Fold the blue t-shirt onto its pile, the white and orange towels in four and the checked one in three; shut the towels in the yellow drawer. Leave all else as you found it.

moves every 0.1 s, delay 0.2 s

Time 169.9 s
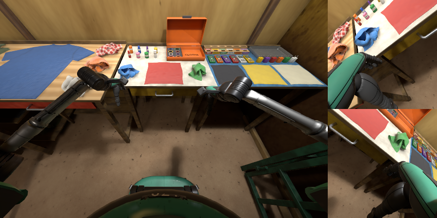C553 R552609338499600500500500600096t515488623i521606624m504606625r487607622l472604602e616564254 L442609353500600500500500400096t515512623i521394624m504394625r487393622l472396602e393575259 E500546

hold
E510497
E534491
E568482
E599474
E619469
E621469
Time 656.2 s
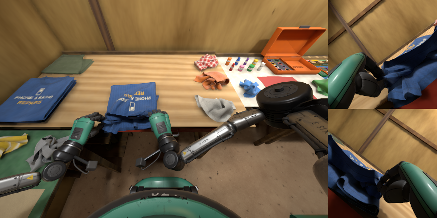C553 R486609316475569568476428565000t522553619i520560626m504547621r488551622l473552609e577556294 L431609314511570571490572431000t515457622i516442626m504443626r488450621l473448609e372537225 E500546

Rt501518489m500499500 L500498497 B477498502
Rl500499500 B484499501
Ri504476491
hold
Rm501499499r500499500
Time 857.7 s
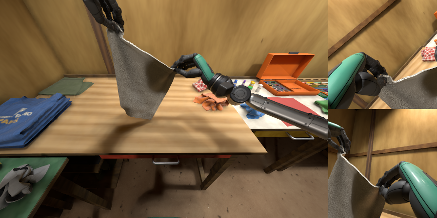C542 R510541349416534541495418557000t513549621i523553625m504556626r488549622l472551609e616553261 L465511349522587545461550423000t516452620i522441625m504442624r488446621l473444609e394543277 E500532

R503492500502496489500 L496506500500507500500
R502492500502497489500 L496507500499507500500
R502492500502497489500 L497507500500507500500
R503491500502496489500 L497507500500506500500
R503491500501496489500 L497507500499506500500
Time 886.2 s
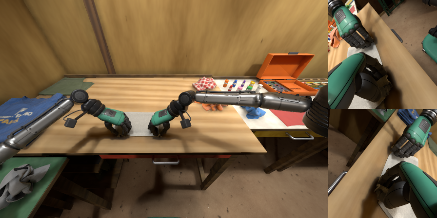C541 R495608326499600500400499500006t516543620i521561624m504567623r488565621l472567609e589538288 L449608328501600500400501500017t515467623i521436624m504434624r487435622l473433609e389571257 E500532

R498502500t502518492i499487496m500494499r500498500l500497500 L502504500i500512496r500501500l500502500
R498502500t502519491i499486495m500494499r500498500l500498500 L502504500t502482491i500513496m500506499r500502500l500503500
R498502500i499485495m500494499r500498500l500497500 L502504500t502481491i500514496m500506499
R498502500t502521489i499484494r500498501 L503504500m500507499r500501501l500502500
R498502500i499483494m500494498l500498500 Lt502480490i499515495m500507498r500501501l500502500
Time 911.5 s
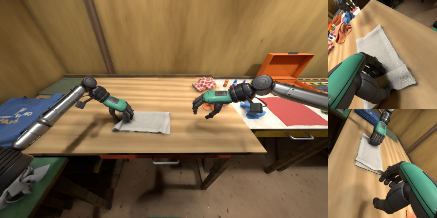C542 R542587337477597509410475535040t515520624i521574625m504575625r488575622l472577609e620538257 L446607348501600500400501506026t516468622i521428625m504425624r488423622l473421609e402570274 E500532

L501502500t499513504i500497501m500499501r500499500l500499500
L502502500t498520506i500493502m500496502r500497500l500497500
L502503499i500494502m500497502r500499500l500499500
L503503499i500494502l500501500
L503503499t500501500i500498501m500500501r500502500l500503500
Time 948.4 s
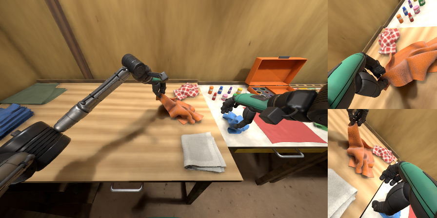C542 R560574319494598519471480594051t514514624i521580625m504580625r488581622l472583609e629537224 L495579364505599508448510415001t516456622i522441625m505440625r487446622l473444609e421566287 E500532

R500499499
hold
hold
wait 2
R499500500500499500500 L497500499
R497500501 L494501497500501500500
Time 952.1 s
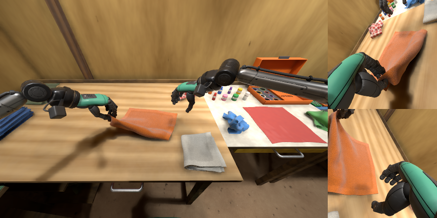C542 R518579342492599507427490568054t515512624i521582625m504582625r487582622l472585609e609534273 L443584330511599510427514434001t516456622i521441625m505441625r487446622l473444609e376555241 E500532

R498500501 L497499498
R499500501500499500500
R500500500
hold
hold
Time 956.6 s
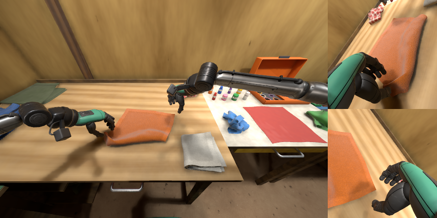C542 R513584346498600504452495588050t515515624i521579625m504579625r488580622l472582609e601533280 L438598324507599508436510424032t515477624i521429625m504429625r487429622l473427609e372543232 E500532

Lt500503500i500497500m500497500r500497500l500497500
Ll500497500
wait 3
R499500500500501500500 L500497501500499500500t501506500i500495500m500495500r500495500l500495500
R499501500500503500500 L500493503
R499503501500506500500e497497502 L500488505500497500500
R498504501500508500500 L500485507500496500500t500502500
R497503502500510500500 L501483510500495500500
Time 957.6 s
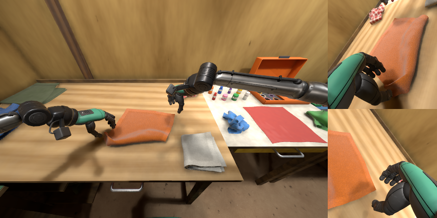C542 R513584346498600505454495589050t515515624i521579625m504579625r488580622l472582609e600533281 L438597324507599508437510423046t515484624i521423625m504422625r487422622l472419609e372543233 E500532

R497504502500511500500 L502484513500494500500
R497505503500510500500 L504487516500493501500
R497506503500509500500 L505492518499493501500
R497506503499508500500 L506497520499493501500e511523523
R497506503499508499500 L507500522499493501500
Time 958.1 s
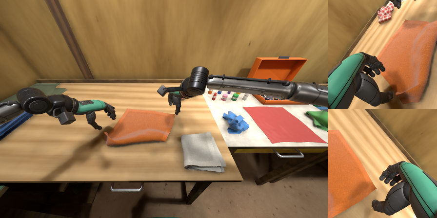C542 R511587347498600505470495595050t515515624i521579625m504579625r488580622l472582609e597533283 L438589330506600508445510417050t515486624i521421625m504421625r487420622l473418609e374551238 E500532

R497506504499508499500 L508502522499493501500
R496506503499507500500 L508503523500493500500
R497505503499507500500 L508504523500492501500
R497505503499507500500 L509504522499492501500
R497506503499507500500 L509504522499493501500
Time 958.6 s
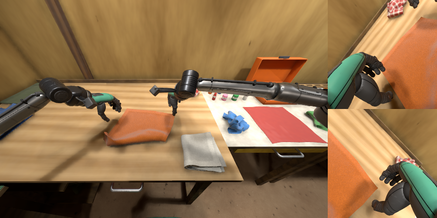C542 R510590349499600503485497599050t515515624i521579625m504579625r488580622l472582609e592534287 L442589342504600506456507410050t515486624i521421625m504421625r487420622l473418609e381562250 E500532

R498508503499508500500e490499505 L508506522500493501500
R498509503499508500500 L506508521500493501500
R498510502499508500500 L506511519499493500500
R499512502499508500500 L505514517498493500500
R499513502500508500500 L504516515498493501500
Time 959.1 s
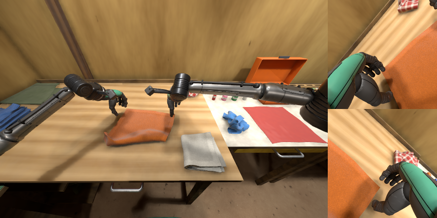C542 R508594351500600501499499600050t515515624i521579625m504579625r488580622l472582609e587535289 L446592354501600505469505405050t515486624i521421625m504421625r487420622l473418609e390569261 E500532

R500513502500508499500 L503516513498493501500
R500512502500507499500 L502515512499494501500
R500509501500506500500 L501511508499496501500
R499505500 L501507505
R500502500 L501503502500499500500
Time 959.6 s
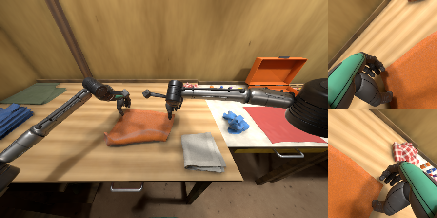C542 R508601352500600500514500599050t515515624i521579625m504579625r488580622l472582609e582538291 L448601362500600501481501402050t515486624i521421625m504421625r487420622l473418609e398572268 E500532

R500501500500501500500
hold
hold
R500500500 L500501500
R500502500 L500502500
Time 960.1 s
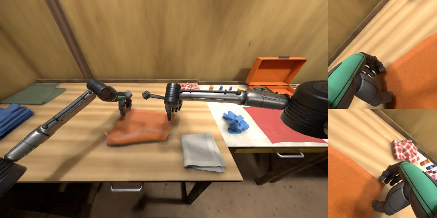C542 R508603352500600500517500598050t515515624i521579625m504579625r488580622l472582609e581539292 L448603363500600500483500401050t515486624i521421625m504421625r487420622l473418609e399573269 E500532

R500505499 L500504501
R500506499 L500506501
R500507500 L500508501
R500508500 L500509501
R500508500 L501508501
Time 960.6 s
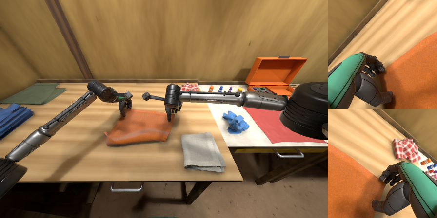C542 R508605352500600500517500599050t515515624i521579625m504579625r488580622l472582609e581540292 L448605363500600500483500401050t515486624i521421625m504421625r487420622l473418609e399573269 E500532

R500507500 L501506501
R500506500 L500505501
R501504500 L500506501
Lt500499500i500498501
Lm500498501
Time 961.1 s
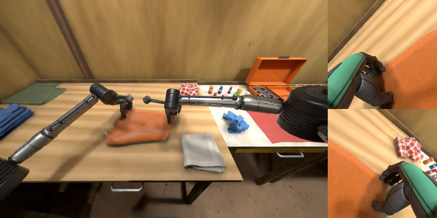C541 R508608352500600500517500599050t515515624i521579625m504580625r488580622l472582609e580542292 L448608364500600500483500401050t515487624i521422625m504422625r487420622l473418609e400574269 E500532

Lt500498500
Li500497500
Rt499501500i500498500m500498500r500498500l500498500 Lt500496500i500499500m500500501r500502500l500502500
R500503499t500505500i500497500r500494500l500494500 L500506499t500494500i500503500r500507500l500507500
Rt500512498i500494499m500497499 L500505498t501488499i500506500m500502500
R500502498t501522496i499489499m500494499r500495500 L499506497t502479496i500512498m500505499l500505500
R500502498t502530492i499484497m500491498r500497500l500497500 L499506497t503471492i500517496m500510498r500504500l500504500
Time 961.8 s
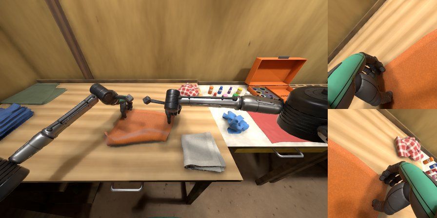C541 R507608352500600500517500599047t515517624i521578625m504579625r488577622l472578609e580542292 L448608364500600501483501401047t515484624i521423625m504422625r487424622l473423609e400574269 E500532

R500502498t502524493i499486497m500491499r500496500l500496500e500497500 L499505497i500515496m500510498r500504500l500504500
R500502497t501513496i500490498m500492499r500494500l500494500 L499504497t501488497i500510499m500507500r500506500l500506500
R499500497t498479506i501508502m500501502r500499500l500499500 L499503496t499500501i500505500m500503501r500506500l500506500
R499500497t498478507i501507503m500502502r500499500l500499500 L499503496t499504503i500503501r500506500l500506500
R499501497m500502502 L499504496t499505502m500502501r500506500l500505500
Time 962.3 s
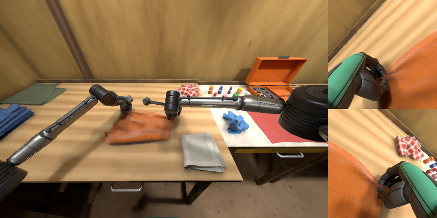C542 R507609351500600500517500599005t517545618i520563623m504567623r488570622l472571609e581542292 L448608363500600501483501401008t517459619i521437623m504433623r487432622l472430609e399575268 E500532

R500501498t500495502i500501501m500499501r500497500l500497500 L499504496t499505502i500501500l500504500
R500502498t500503500m500499500r500495500l501495500 Lt499505502i500501501r500503500l500503500
R500502498t501512498i500495499m500497499r500495500 L499504497t499503502l500502500
R499502497t502521494i500489497m500495498r500496500l500496500 L499504496t500497500i500504500m500502501r500502500l500502500
Rt503528489i499485495m500492497 L499505496t501492498i500506499m500504500l500502500
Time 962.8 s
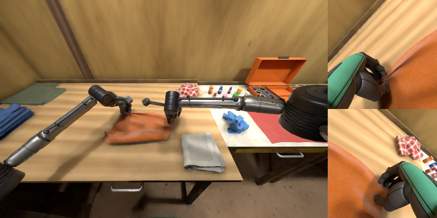C541 R507609349500600500517500599026t515528624i521569625m504569625r488567622l472568609e581542292 L448608362500600501483501401013t516465622i521439624m504435624r487439622l472437609e399575267 E500532

R499502498t503525489i499486496m500492498r500498500l500498500 L499505496t501489497i500508498m500505500r500503500l500502500
R500501498i499489497m500494499r500498500l500498500 L498505496t501488496i499508498m500505499l500503500
R500500497t502518491i500488496m501494499r500497500l500498500 L498505496t501487495i499509497m500505499r500503500
Rt503519490i500486496m501494499r500497500l500497500 L499505496t502484493i499512496m500506498l500502500
R499501498t503520489i500486495m500493498r500497500l500497500 L499505496t502481492i500513495m500506498l500502500
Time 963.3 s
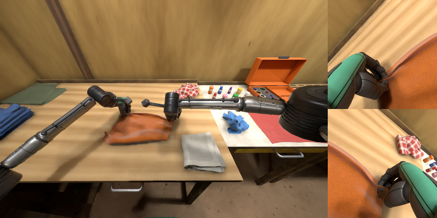C541 R507609348500600500517500599002t516544620i520560624m504562623r488563622l472565609e581542292 L448608361500600501483501401006t516461622i521441625m504439624r487442622l472440609e398575266 E500532

R499501498m500493498l500497500 L498505496t503478490i500515494m500507498r500501499
R499501497t502522489i499485495m500493498r500498500 L498505496t503476488i499517493m501508497r500501500
Rr500498500l500498500 L499505496t503475487r500502500l500501500
R500501499 Lt503475488i498518493m501508497l500501500
Rt503523488i500483494m500492497r500498500l500498500
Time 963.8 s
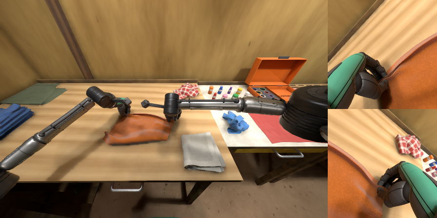C541 R507609347500600500517500599001t516544621i520560624m504561624r488559622l472561609e581542292 L448608359500600501483501401004t516459622i521441625m504440624r487444622l472443609e397575265 E500532

R500501499 Li500519493m500509497l500501500
Lt504474487r500501500l500501500
Rt503524488r500499500 Lm500509497
L499505498i498519492m500509496r500502500l500502500
Rm501492497r500499500l500499500
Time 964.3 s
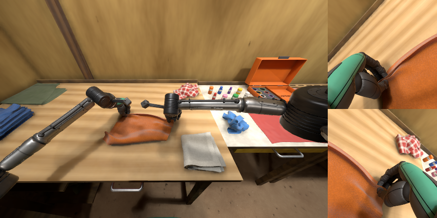C541 R507609346500600500517500599001t516544621i521560625m503560624r488557622l472559609e581542292 L447608359500600501483501401003t516459622i522442625m504441625r487446622l472444609e397575265 E500532

Rt503524487i499482493r500498500 Lt503473486i498520492m501510496
Rm501491497
hold
hold
Rt503525487 Lt503472486
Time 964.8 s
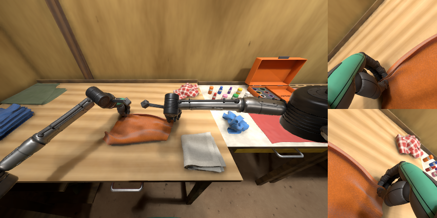C541 R507609346500600500517500599001t516544621i520560625m504560624r487556622l472558609e581542292 L447608359500600501483501401003t516460622i522442625m505442625r487448622l472446609e396575265 E500532

R501502500500500500500l500499500
Li498520492r500501500
Ri501481493 Ll500501500
R500502501 Lm500510496
R500501501i500481493 L501505499t502471486
R500499500m500491496 L501503499
R500497500 L501500499t502471485i496520491
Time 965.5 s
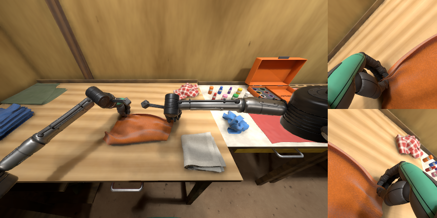C541 R507609346500600501517499599001t517544622i522560625m504560625r487555622l472557609e582542292 L447608359500600501483501401003t517460622i524443626m505442625r487448622l472446609e396575265 E500532

R500494501 L501498499t502471485i496521491m500511495r500501500l500501500
R500492501i498481492m501491496r500499500 L501495499
R499491500 L500491499
R499490499t503526486 L500490500t504471485m500510496
R499490499 L500491500
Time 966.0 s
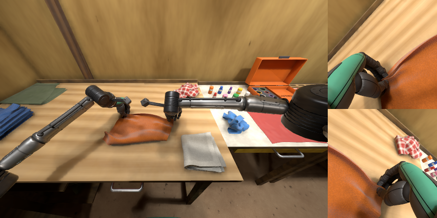C542 R507606346500600500517500599001t517544622i521560625m504560625r487555622l472557609e582541291 L448607358500600500483500401002t516459623i520442626m504443625r487449622l472447609e397574265 E500532

R500491500 L500491500
R500491500 L500490500t504470485
R500492500e500493500 L500491500
R500493500 L500493500i501522491r500501500
R500495500 L500495500m501510496l500501500
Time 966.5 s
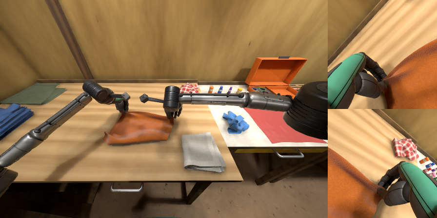C542 R507602346500600500517500599001t516544622i519560625m504560625r487555622l472557609e582539291 L448602358500600500483500401002t515460623i518442626m503443625r487449622l472448609e396573266 E500532

R500496500 L501497500i499523490m501511495
L501498500t501469484i491520491m501511495r500501500
Ll500501500
Li494521491
Li490519492
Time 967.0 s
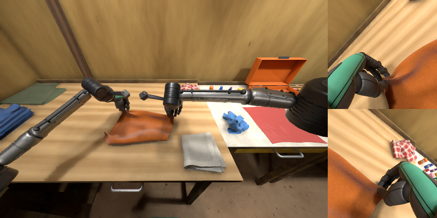C542 R507599346500600500517500599001t516544622i519560625m504560625r487555622l472557609e582537291 L448599359500600500483500401001t517459623i526443626m503444625r487450622l472449609e397572266 E500532

hold
Li499524490
Lt504470484m501511495r500501500
hold
Li498525489l500501500
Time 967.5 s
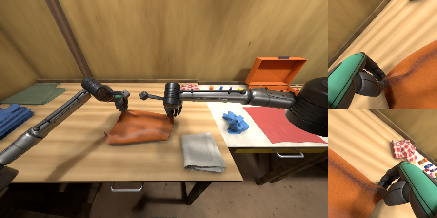C542 R507599346500600500517500599001t516544622i519560625m504560625r487555622l472557609e582537291 L448599359500600500483500401001t517458623i517441627m503444626r487451622l472449609e397572266 E500532

Lm501508496
hold
Lt501469484
hold
R500499499 L500499499
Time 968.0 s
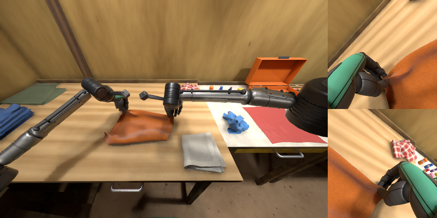C542 R507599346500600500517500599001t516544622i519560625m504560625r487555622l472557609e582537291 L448599359500600500483500401000t519458623i519441627m503448624r487452622l472450609e397572266 E500532

R499497499 L499497498i500526489
R499494498 L499494497
R499491497 L499491496
R499488496 L499488495r500501500
R499486495 L499486495e494493500
R498485495 L498485495
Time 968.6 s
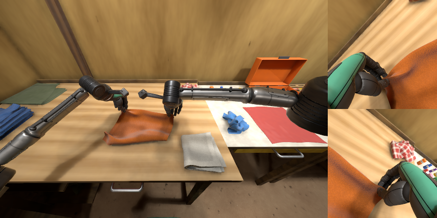C542 R506597345500600500517500599001t516544622i519560625m504560625r487555622l472557609e582537291 L447596357500600500483500401000t519458623i521441627m503448624r487452622l472450609e396571266 E500532

R498485495 L498486494
R498485495 L498485494
R499485495500501500500e500491499 L499485493
R499485495e500489499 L499485493500501500500
R498486495 L498486494
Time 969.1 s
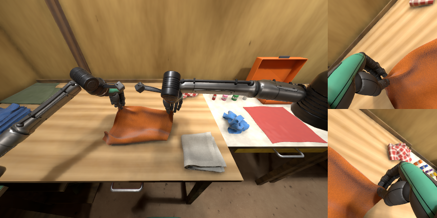C542 R505588343500600500517500599001t516544622i519560625m504560625r487555622l472557609e583533291 L446588354500600500483500401000t519458623i521441627m503448624r487453622l472450609e393568266 E500532

R498487494 L498487493
R498485495500499500500 L498486493
R498486494500498500500 L497486493
R497486494501498500500 L497485492501500500500
R497486494502497500500 L497486492502501499500
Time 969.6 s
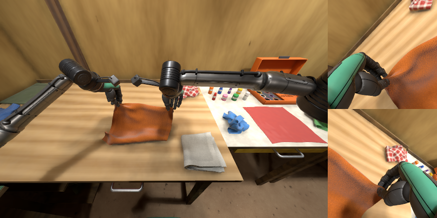C542 R504581340500600501517500599001t516544622i519560625m504560625r487555622l472557609e583529290 L445581350500600500482500402000t519458623i521441627m503448624r487453622l472450609e391566265 E500532

R498487494502497500500 L497487491
R498487494501497499500 L497487491501500500500
R497487494501497499500 L498486491502500500500
R497487493502497500500 L497487492
R497487493502497500500 L497487492501500499500
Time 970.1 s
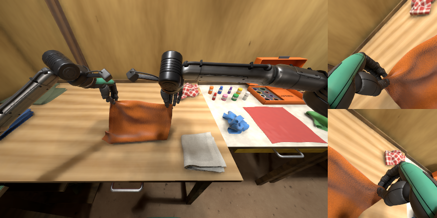C542 R503574337501600503512497599001t516544622i519560625m504560625r487555622l472557609e584527290 L444574346500600503482503402000t519458623i521441627m503448624r487453622l472450609e388563263 E500532

R497486494501497500500 L497487491501500499500
R497487494501497500500 L497487491502501500500
R498487494502497500500e502490497 L497487491
R498487494502497500500e502490497 L497487491501500500500
R497487494501498500500e502493498 L497486491502500499500
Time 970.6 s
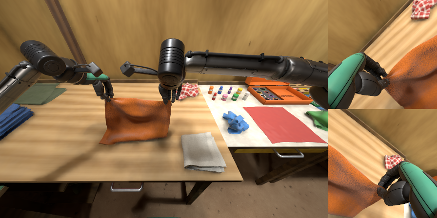C542 R501567334500600506506494600001t516545622i519561625m504560625r487555622l472557609e585524289 L442567342501600507481507402000t519458623i521441627m503448624r487453622l472450609e386561260 E500532

R497487494501498500500e500496499 L497487491
R497486494502497500500 L497487492501500500500
R497486494502496500500 L497486491502500500500
R498487494502497500500 L497487491
R497487494502497500500 L497487492501500500500
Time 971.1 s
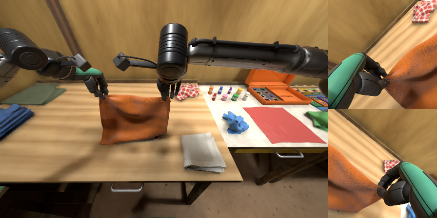C541 R500561331500600510501490600000t516545622i519561625m504560625r487555622l472557609e585521288 L441561337502600509481509402000t519458623i521441627m503447624r487453622l472450609e383558257 E500532

R497487495501496500500 L497487492502500499500
R497487495501496500500 L497486492
R497486495502497500500 L497486491501500500500
R498486495502497500500 L497486491502500500500
R498486495502496500500 L496487492
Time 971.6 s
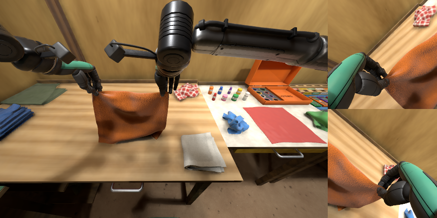C541 R498554328499599513494487599000t516545622i519561625m504560625r487555622l472557609e586518287 L439554333503599512481513403000t519458623i521441627m503447624r487453622l472450609e381555254 E500532

R497487495502496501500 L497487492502501499500
R497487495502496501500 L497486492
R497487495501497500500e500492497 L497487491501500500500
R497486495501497500500 L497487491502500500500
R497486495502496500500 L497487492
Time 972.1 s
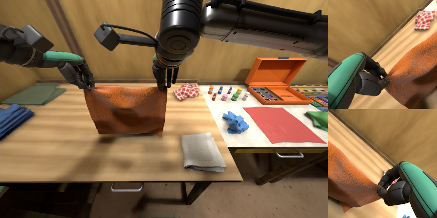C541 R497546326497599516488484598000t516545622i519561625m504560625r487555622l472557609e586516286 L437546329503599516480516403000t519457623i521441627m503447624r487453622l472450609e379552252 E500532

R497487496502496500500 L496487492501500500500
R498489496502497500500 L497488492501500499500
R498490496501498500500 L498490494502500499500
R498493497501498500500 L499493496
R499496499 L499496498
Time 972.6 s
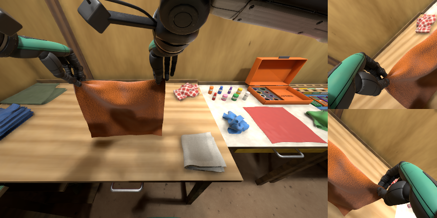C542 R495540324497598519482481596000t516545622i519561625m504560625r487555622l472557609e586513285 L436540324504598518480519404000t519457623i521441627m503447625r487453622l472450609e377549249 E500532

hold
hold
hold
hold
hold
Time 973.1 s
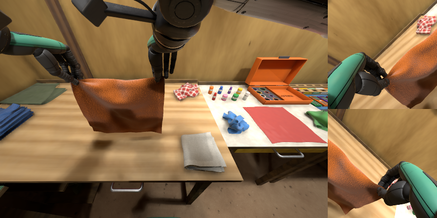C542 R495538323496598520480480596000t516545622i519561625m504560625r487555622l472557609e586512284 L435538324504598519480520404000t519457623i521441627m503447625r487453622l472450609e377549248 E500532

hold
hold
hold
hold
hold
